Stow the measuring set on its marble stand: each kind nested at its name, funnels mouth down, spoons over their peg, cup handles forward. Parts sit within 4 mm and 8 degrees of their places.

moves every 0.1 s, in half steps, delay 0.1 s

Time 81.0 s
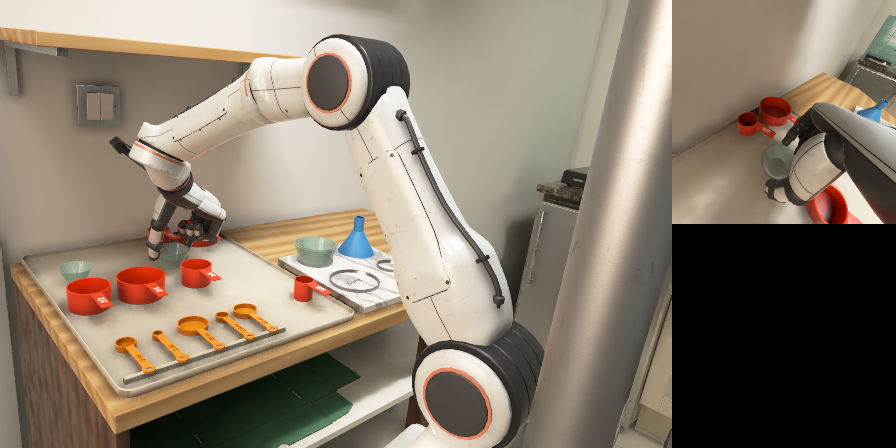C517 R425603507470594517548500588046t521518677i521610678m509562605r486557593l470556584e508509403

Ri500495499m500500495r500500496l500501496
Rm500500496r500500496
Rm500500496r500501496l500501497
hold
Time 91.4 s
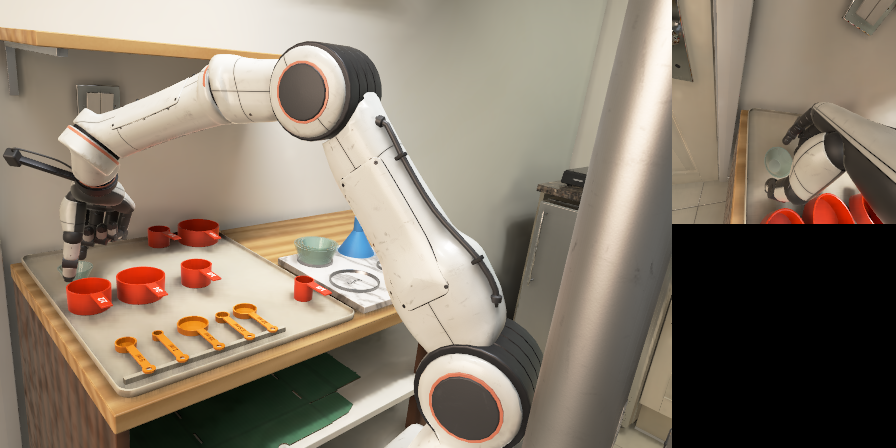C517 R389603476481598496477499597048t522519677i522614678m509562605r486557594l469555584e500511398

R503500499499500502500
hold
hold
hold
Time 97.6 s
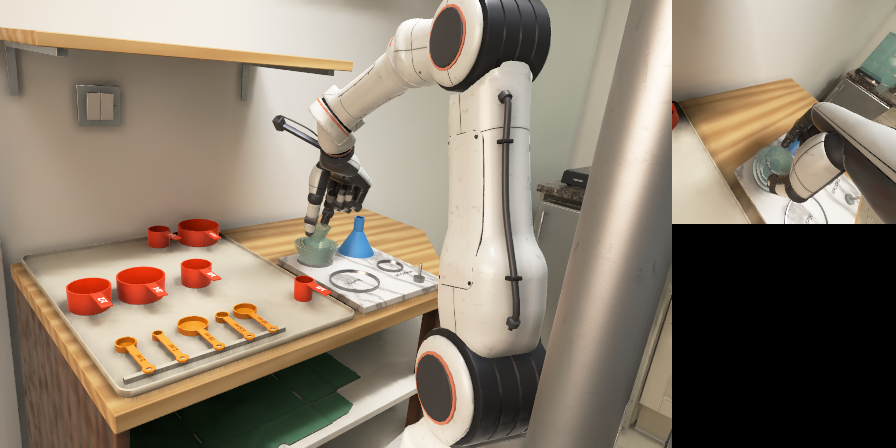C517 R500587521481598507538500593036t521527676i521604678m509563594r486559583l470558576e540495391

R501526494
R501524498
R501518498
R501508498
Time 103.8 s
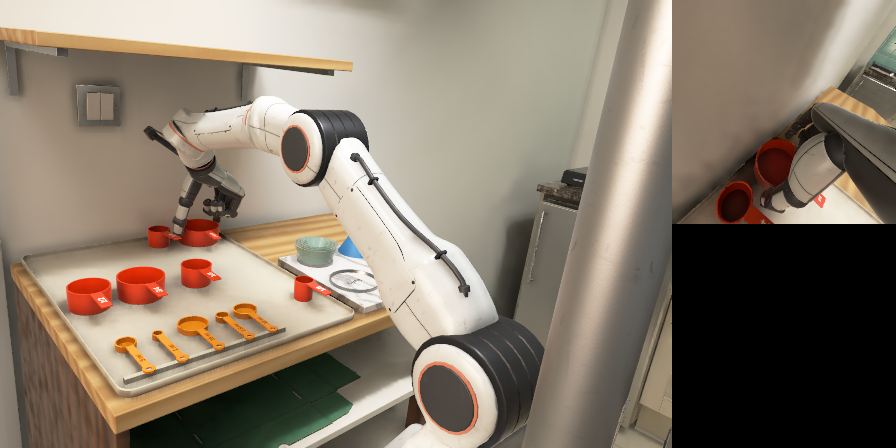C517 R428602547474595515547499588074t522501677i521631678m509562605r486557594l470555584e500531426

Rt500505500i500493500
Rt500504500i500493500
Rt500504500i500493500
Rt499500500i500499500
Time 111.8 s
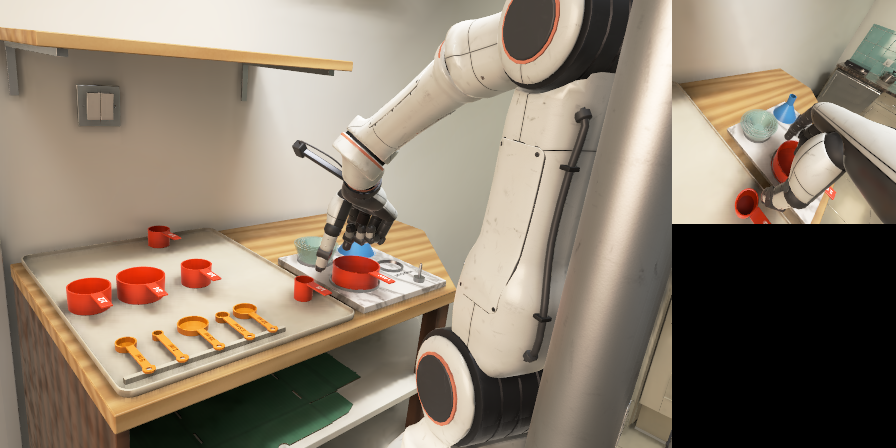C517 R507593493476596514541497591069t521505676i521628678m509562605r486557594l470555584e551492365

R372500464496490495500
R372502464494490494500
R372502464494490494500
R374500465496490495500
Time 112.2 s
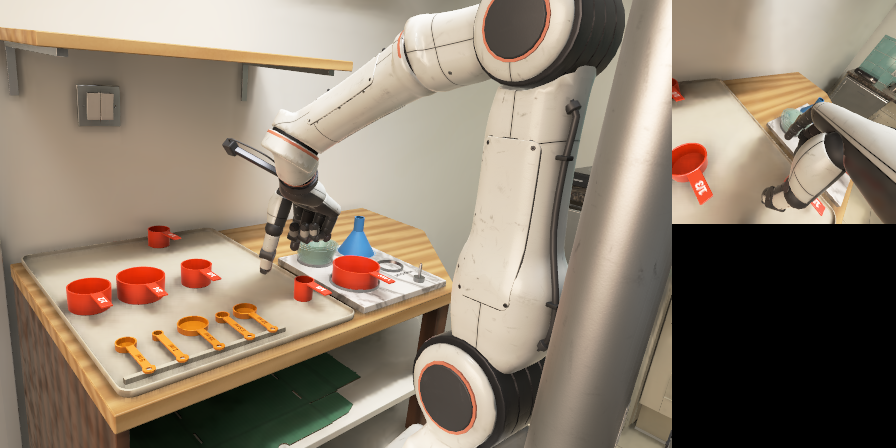C517 R480593485481598510535497594069t521505676i521628678m509562605r486557594l470555584e546492373

R377500465496492495500
R375500464496492495500
R374500465496490495500
R379500466496490495500
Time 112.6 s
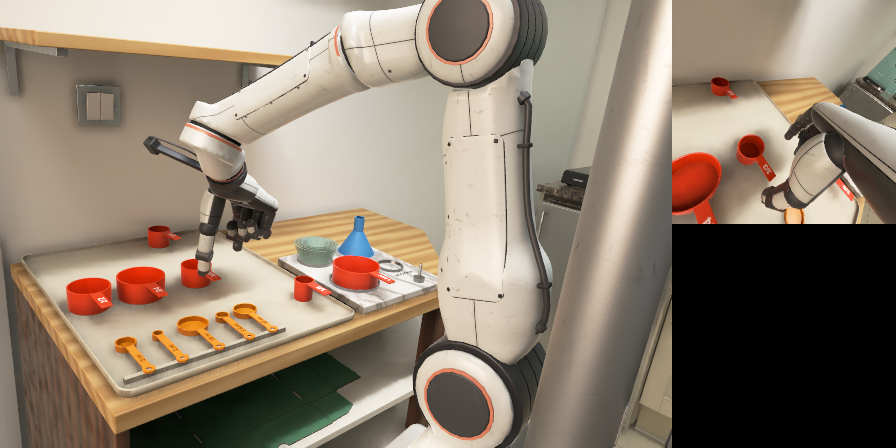C517 R449593476487599507529497596069t521505676i521628678m509562605r486557594l470555584e530495383

R385500467495492497500
R404502474497492498500
R431504480498494499500
R456504488
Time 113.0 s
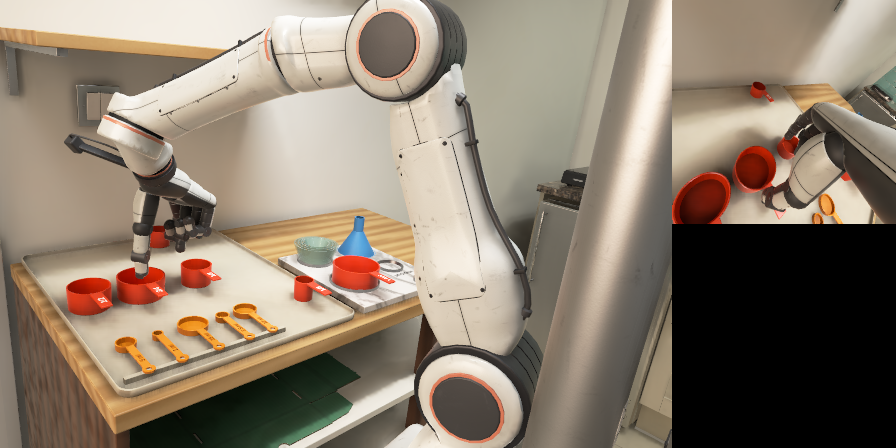C517 R428594470490599504524498597069t521505676i521628678m509562605r486557594l470555584e518499387

R481502493499498502500
R497500498499498502500
hold
hold
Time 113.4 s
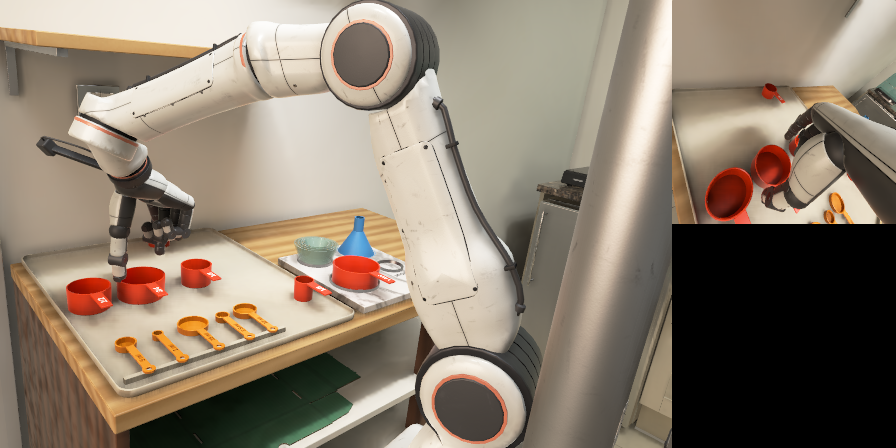C517 R422595468491600504523498597069t521505676i521628678m509562605r486557594l470555584e513501388

hold
hold
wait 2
R504496500
hold
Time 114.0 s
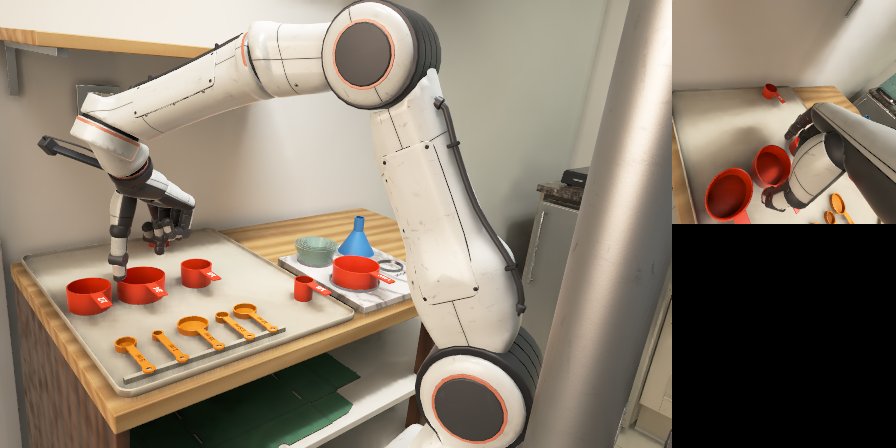C517 R422595468491599504523499597069t521505676i521628678m509562605r486557594l470555584e514501388

hold
hold
R502502501t500502500i500497500
R502504501
R502512501t500502500
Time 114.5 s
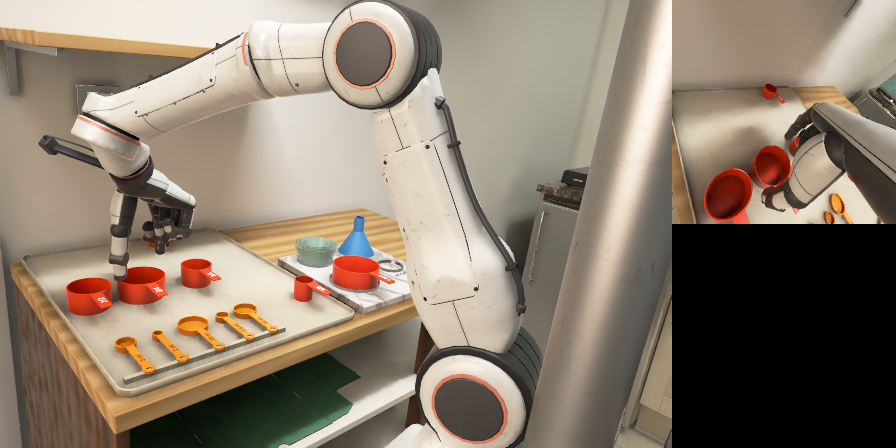C517 R422595468490599504523499597068t521505676i521627678m509562605r486557594l470555584e514501388

R501520503
R501526503
R503524499
R503516499
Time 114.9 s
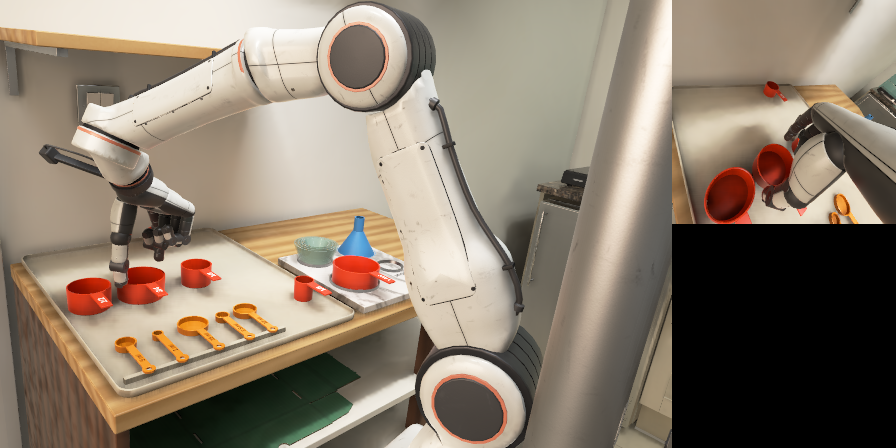C517 R422599469491599503523499597066t521507676i521625678m509562605r486557594l470555584e512502389

R503506499
hold
hold
hold
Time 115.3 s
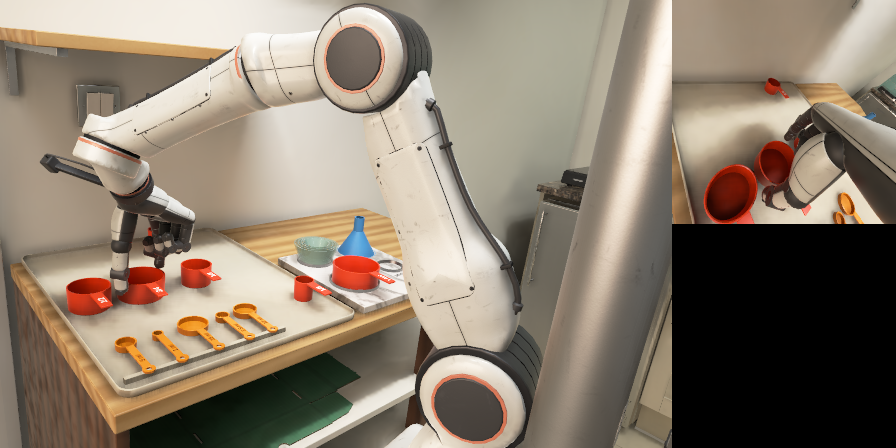C517 R422601469490599504523499597066t521507676i521625678m509562605r486557594l470555584e512502389

hold
Rt500506500i500493500
hold
Rt500506500i500493500
Rt500505500i500494500
Rt500505500i500494500
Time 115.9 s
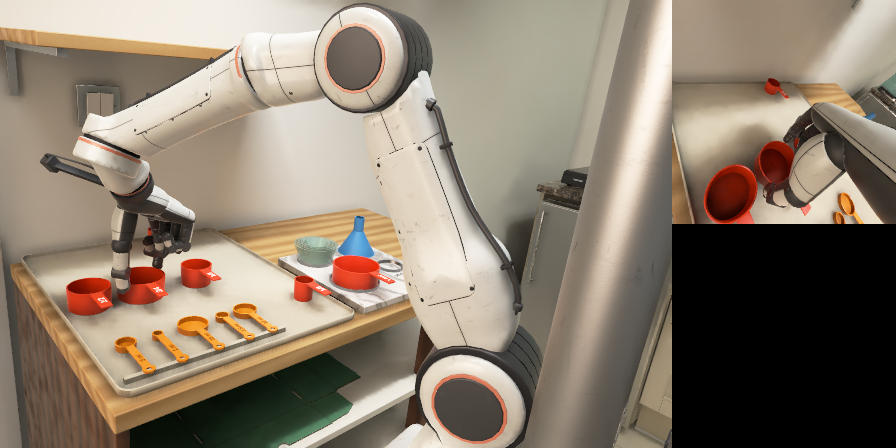C517 R422601469490599504523499597056t521513676i521617678m509562605r486557594l470555584e512502389

Rt500501500i500499500
Rt500505500i501496500m500500498r500500498l500500499
Rt500507500i501494500m500499495r500500496l501501496
Ri501493500r500500496
Rt500507500i500493500m500500495r500500496l501501496
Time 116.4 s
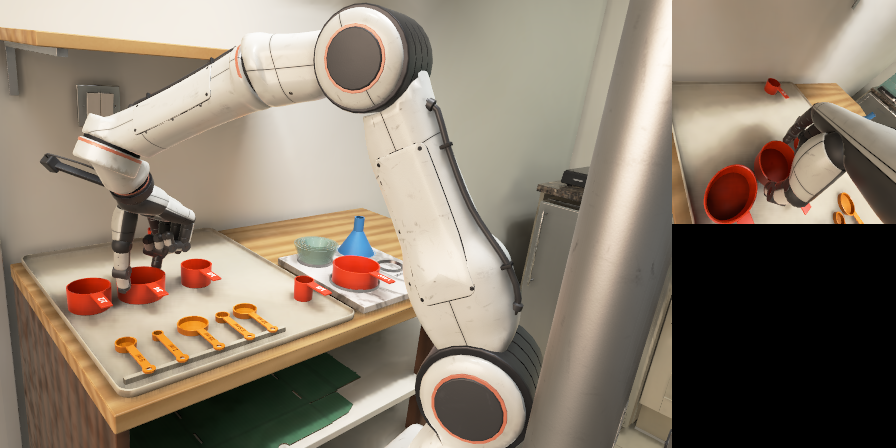C517 R422601469491599504523499597053t521514676i521616678m509561602r486557591l470556581e512502389

Rm500500495r500500496l501501497
Rr500501496l500501497
Rt501507500m500500496r500501496l500501497
R503494499
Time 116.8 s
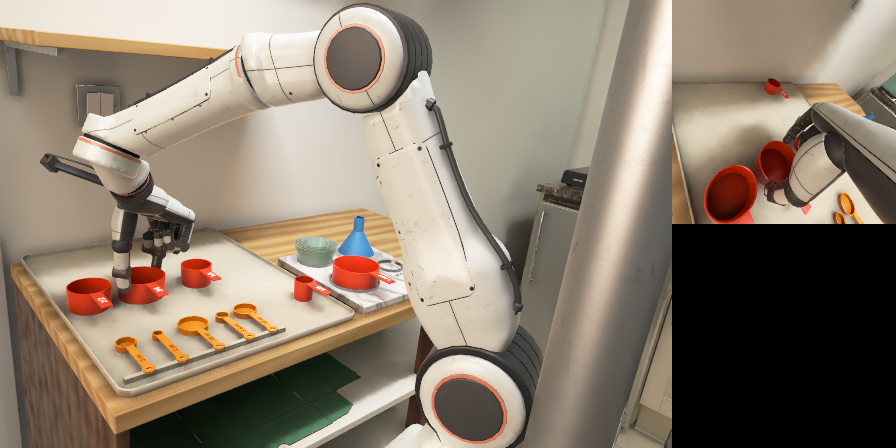C517 R422601469491599504523499597053t521514676i521615678m509561595r486558585l470557577e512502389

R504484500m500501497r500501497l500501497
R512464503
R524438507i501493500m500502498r499502498
R546430513
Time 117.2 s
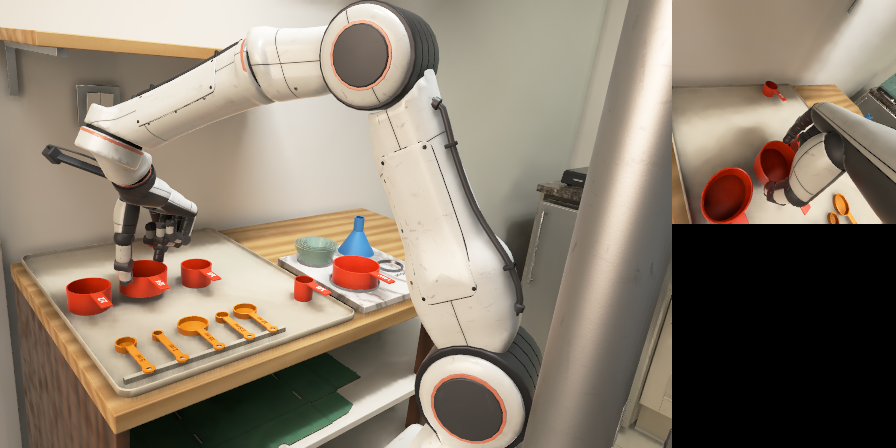C517 R423596469491599504523498597053t522514677i521616678m509562593r486559583l469558574e513501388

R572444519
R596466526
R612486531500502500500
R621496534
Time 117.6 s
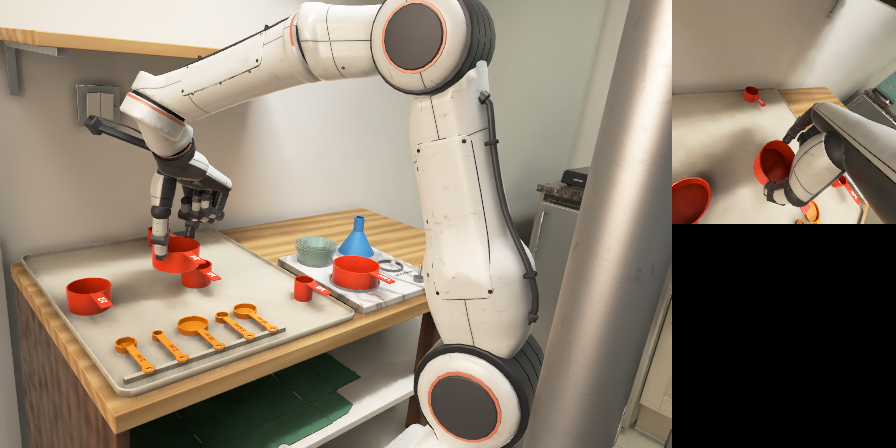C517 R440586474490599504522499597054t522514677i521615678m509564592r485560582l469559574e525496384

R620498533
R621498531499502497500
R624498533
R624498533
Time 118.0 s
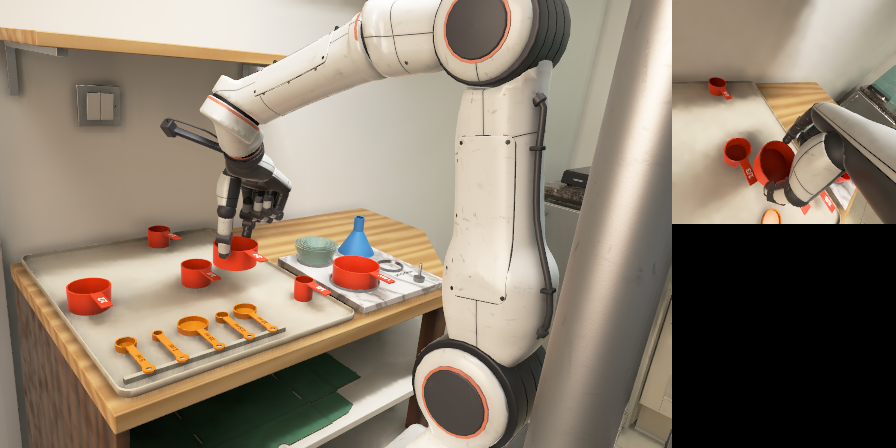C517 R469586482490599503523499597054t522514677i521615678m509564592r485560582l469559574e542492376

R620498533501502498500
R621500534501504498500
R621500534
R620498533
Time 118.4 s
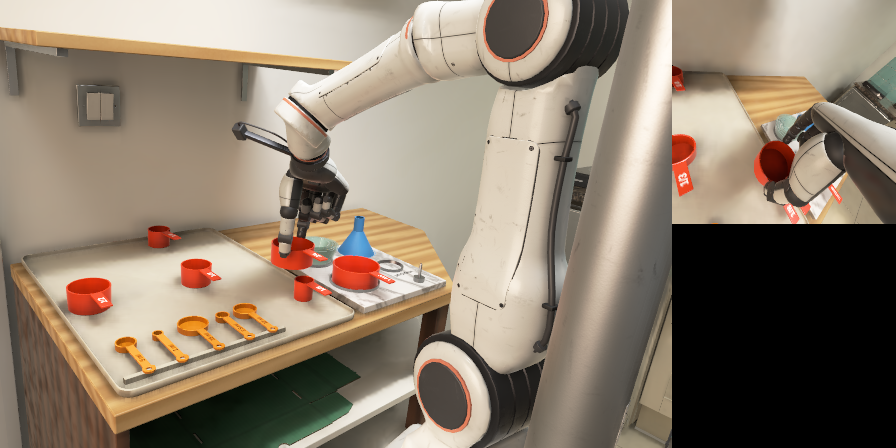C517 R495586490490599503524500597054t522514677i521615678m509564592r485560582l469559574e549492369

R616498531
R602498528
R582498523501504498500
R554498515
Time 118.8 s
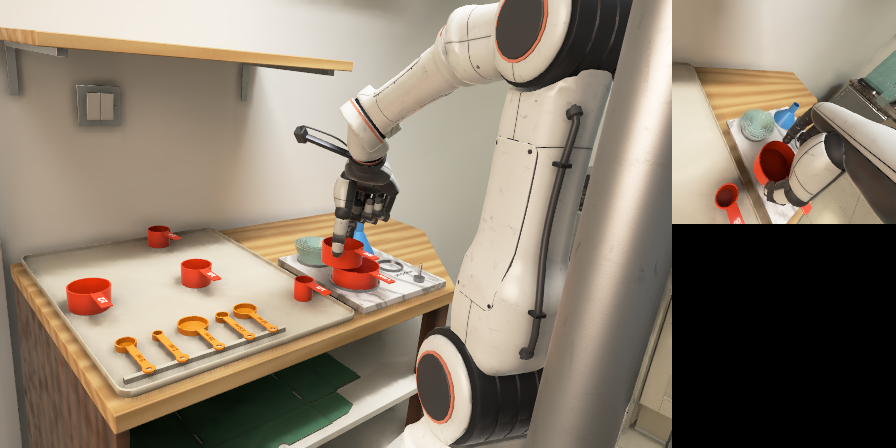C517 R516586495489599503525500597054t522514677i521615678m509564592r485560582l469559574e550492366

R530498508
R512500503
hold
R500498500
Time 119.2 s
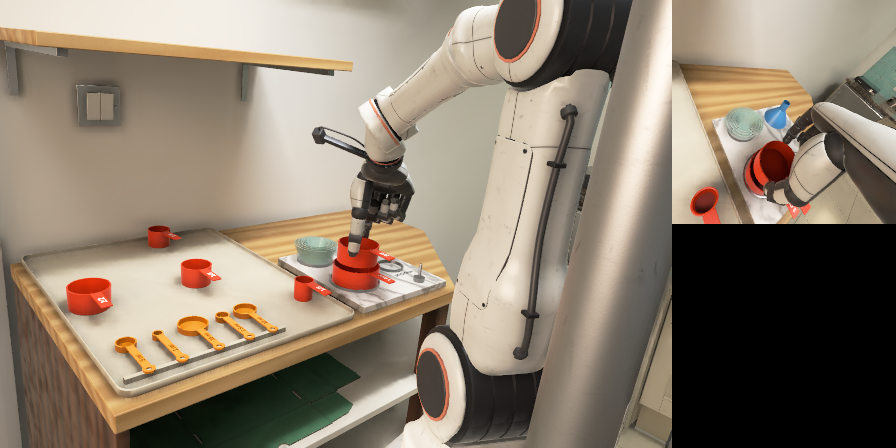C517 R522586497490599503526499597054t522514677i521615678m509564592r485560582l469559574e549492366

R498498499501500498500
R500498500
hold
hold
hold
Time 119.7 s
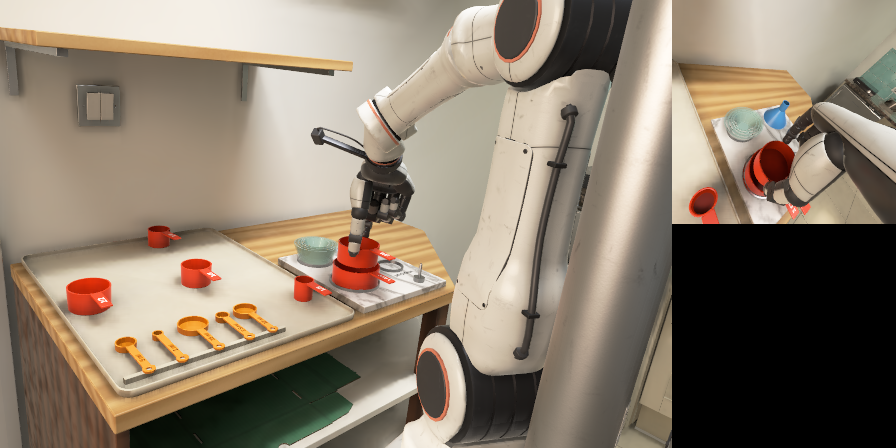C517 R522586497491599504526499597054t522514677i521615678m509564592r485560582l469559574e550492366

hold
hold
R497500498
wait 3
R501500498500498500500
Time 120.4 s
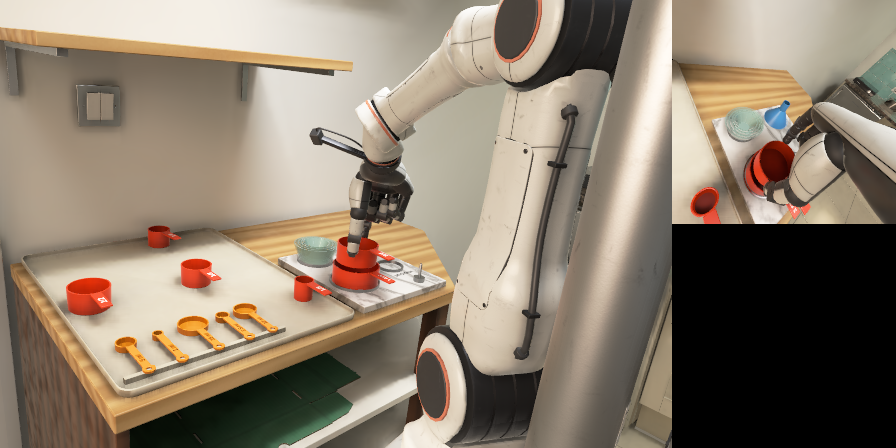C517 R521586497491599504526499597054t522514677i521615678m509564592r485560582l469559574e550492366

R501502498
R501508498500498500500
R501516498
R501524498502498501500
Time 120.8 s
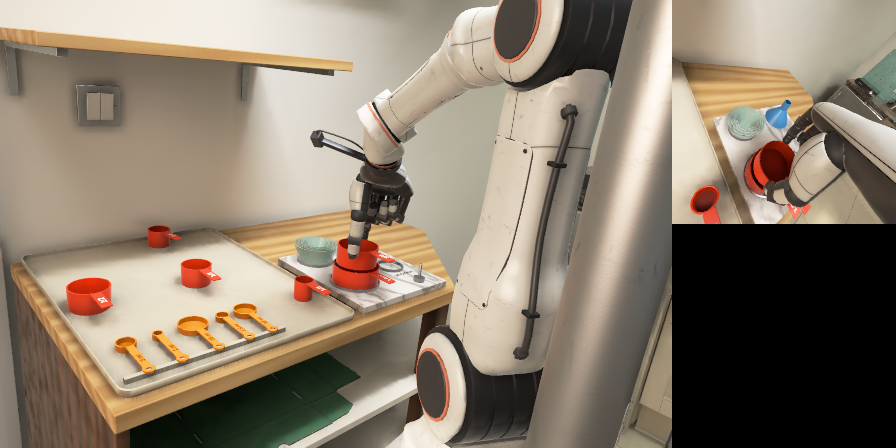C517 R521588497491600504525499597054t522514677i521615678m509564592r485560582l469559574e550492366

R501528498
R501526498
R501522498
R500512500
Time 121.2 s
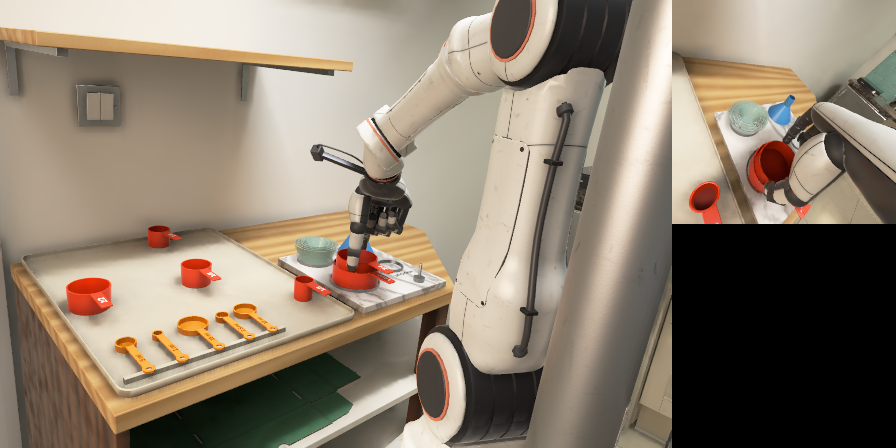C517 R521593497490599504524498597054t522514677i521615678m509564592r485560582l469559574e549492368

R500506500
hold
hold
hold
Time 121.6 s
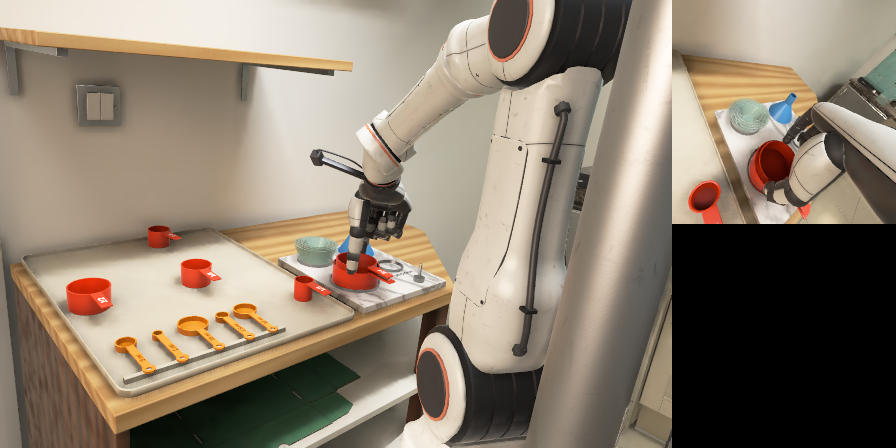C517 R521595497490599504524498597054t522514677i521615678m509564592r485560582l469559574e549492369

Rt501504500i500497500
Rt500501500i500499500
Rt500499500i500501500
Rt500498500i500502500
Rt500498500i500502500
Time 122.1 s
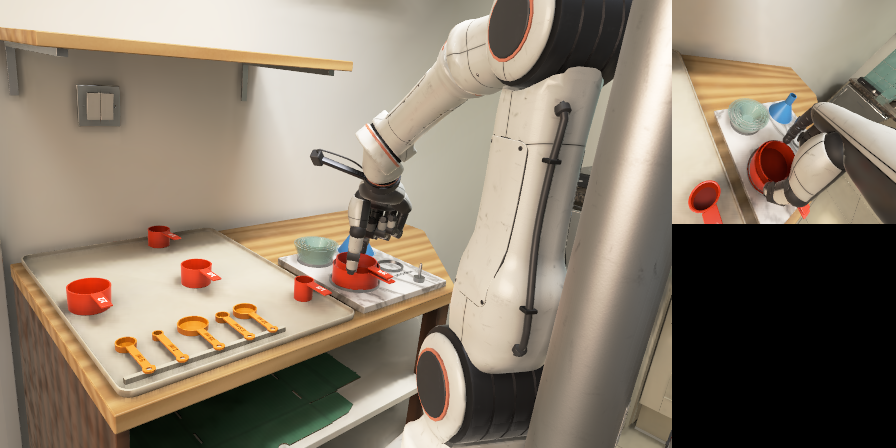C517 R521595497490599504524498597056t522513677i521617678m509564592r485560582l469559574e549492369

Rt500496500i500505500m500499503r500499502l500499502
Rt500497500i500505500m500499507r500497504l501498505
Rt500499500m500500508r501496505l500499505
Rm500500508r501497505l500500505
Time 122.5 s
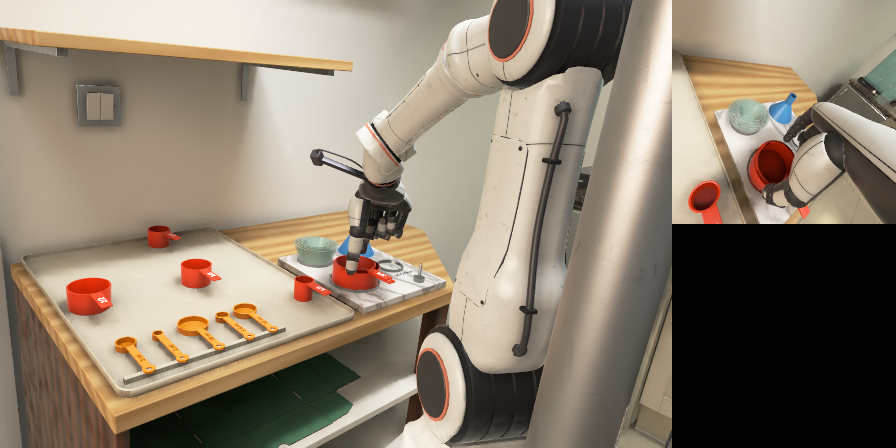C517 R521595497490599504524498597061t522510677i521622678m509563598r486557586l469557578e549492369

Rm500499506r500500503l500500504
Rm500499504r500500503
R500498500m500500502r500500503l501500502
R500496500r500500503l501500502
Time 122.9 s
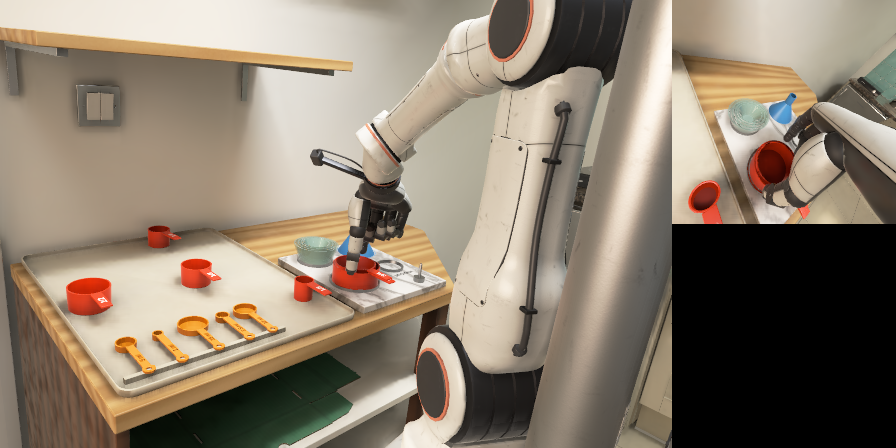C517 R521595497490599504524498597061t522510677i521623678m509562604r486556590l469557582e549492369

R501494498m500500501l501499501
R501492498r500501502l500499501
R500488500l500499501
R494482499
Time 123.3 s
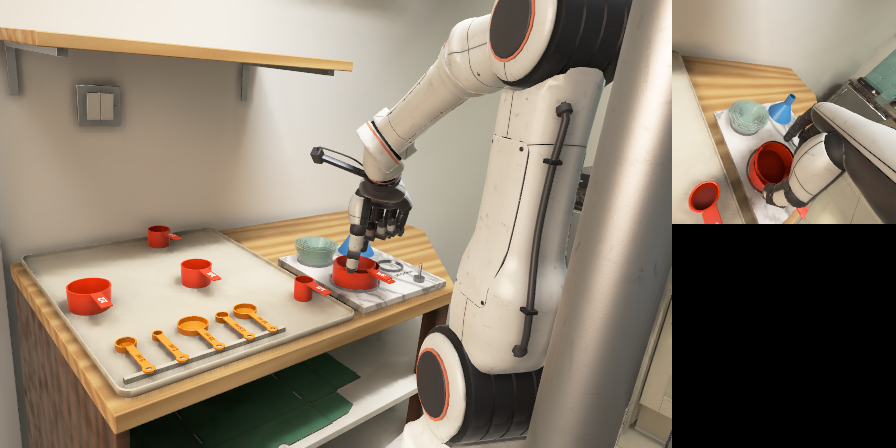C517 R521594497490599504524498597061t522510677i521623678m509562605r486556593l470556584e549492368

R485478494500502500500
R464482486500504500500
R437490477500506500500
R411498466498508499500
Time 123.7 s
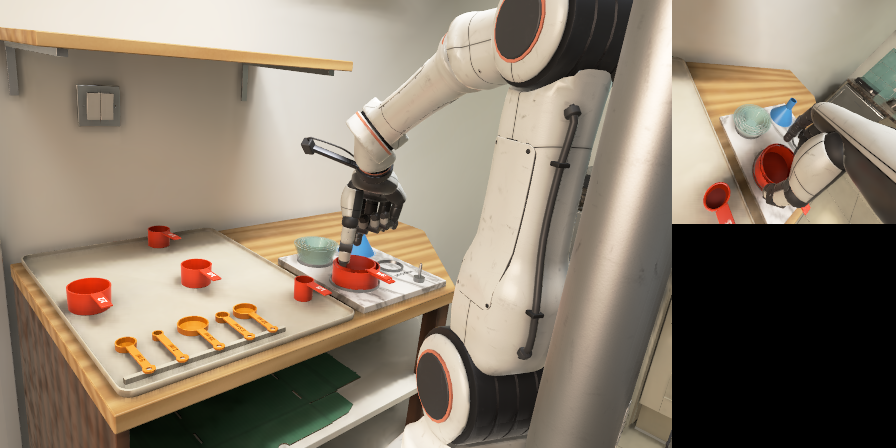C517 R516590495490599505526498597061t522510677i521623678m509562605r486556594l470556585e550492366

R390500458498510499500
R377500453500510500500
R372500450499510502500
R372502450496510502500
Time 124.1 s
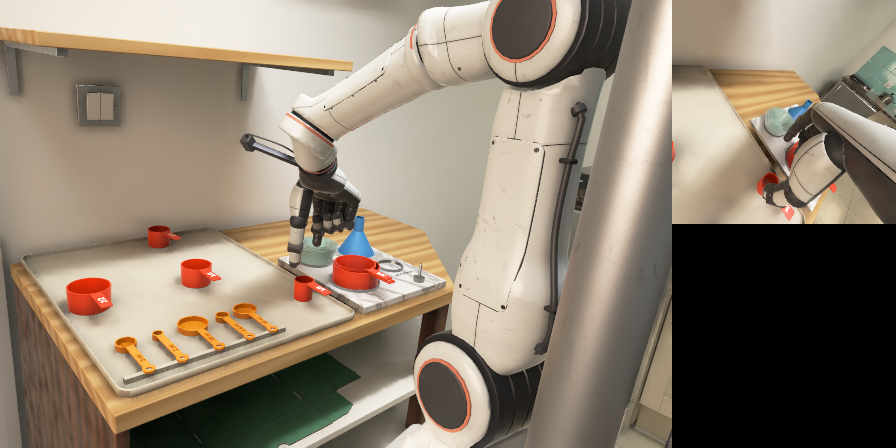C517 R492590486492599506534497594061t522510677i521623678m509562605r486556594l470556585e549492370

R374502454496510502500
R374502454497510501500
R372500453497510501500
R375500452498510503500
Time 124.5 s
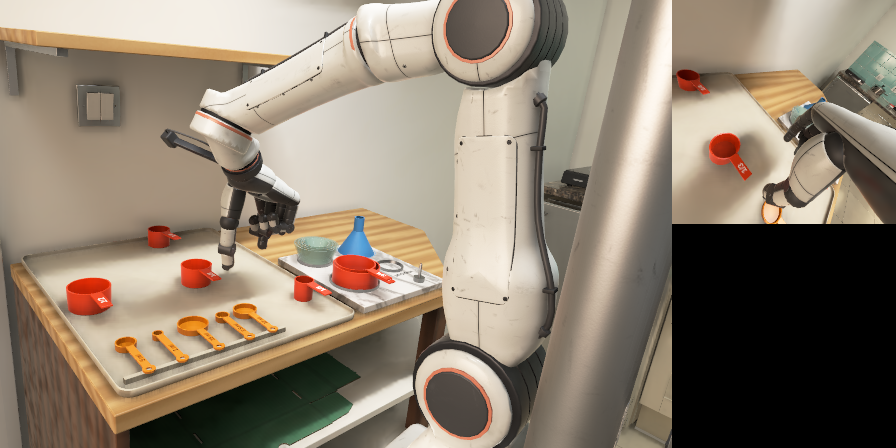C517 R461590474492599507543497590061t522510677i521623678m509562605r486556594l470556585e535493380

R373502451498512503500
R373502451496512502500
R371502452496510502500
R376500455497510501500
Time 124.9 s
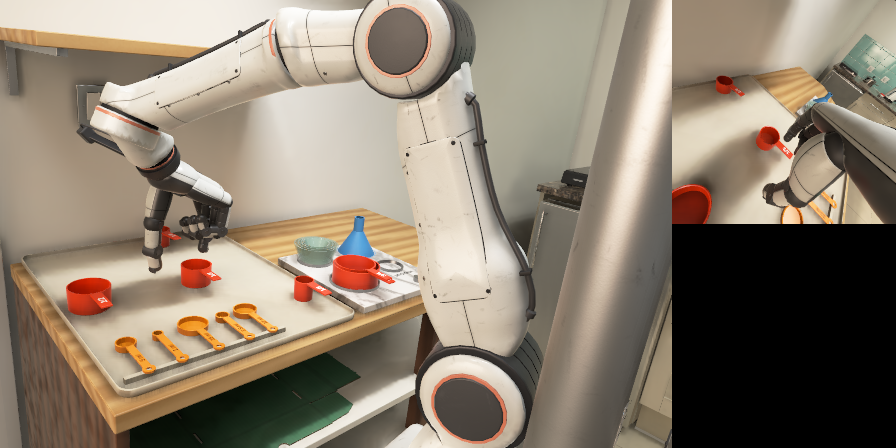C517 R437590465492599507551498586061t522510677i521623678m509562605r486556594l470556585e521497384

R378502454499510502500
R393508458498508503500
R411516466498506503500
R439520478498504503500
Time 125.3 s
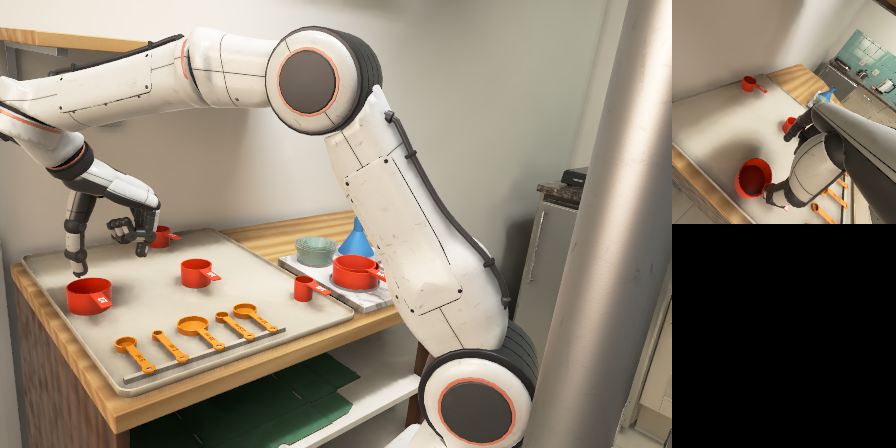C517 R410591454493599508558498582061t522510677i521623678m509562605r486556594l470556585e496511387

R468518488
R489510496499500502500
hold
hold
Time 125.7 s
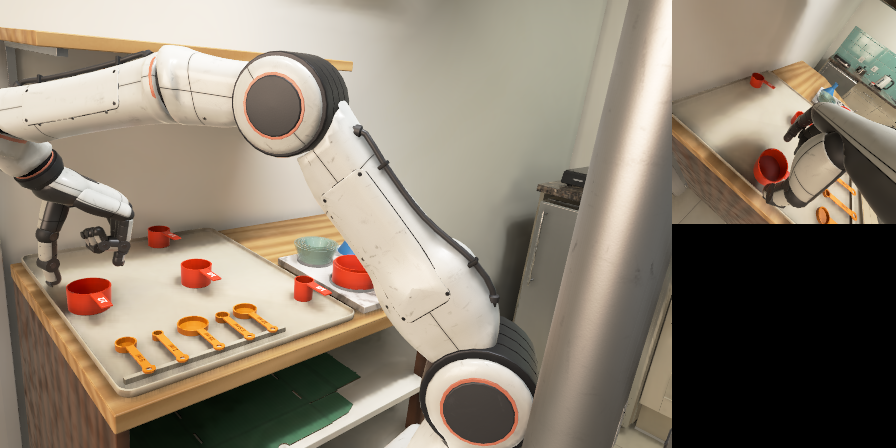C517 R405594453493599508559498581061t522510677i521623678m509562605r486556594l470556585e492514388

hold
R503498502499500502500
hold
hold
